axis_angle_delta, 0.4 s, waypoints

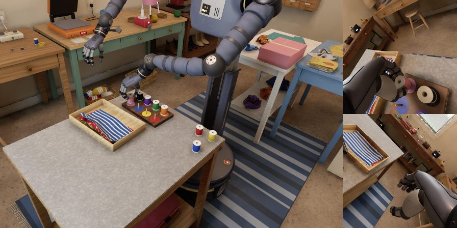R 479 -440 952, 8 3 -100, 95 28 9, 52, tips 15 13 124, 21 80 125, 3 80 126, -13 80 122, -27 83 109. L 450 -188 850, 0 0 -100, -78 62 -1, 26, tips 15 -27 124, 21 -68 125, 4 -67 126, -13 -62 122, -28 -64 109. Base. Camera 1101 669 1525, -61 -53 -59, -69 72 7

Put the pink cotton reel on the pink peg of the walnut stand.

right position: 0.0 0.0 0.0; gripper: 5.2; thumb: 0.0 0.0 0.0; index: 0.0 0.0 0.0; middle: 0.0 0.0 0.0; ring: 0.0 0.0 0.0; little: 0.0 0.0 0.0
left position: -0.1 0.0 -1.0; gripper: 1.1; thumb: 0.1 -1.2 -0.3; index: 0.0 0.7 -0.2; middle: 0.0 0.7 -0.2; ring: 0.0 -0.1 0.0; little: 0.0 -0.1 0.0
base: 0.0 0.0 0.0
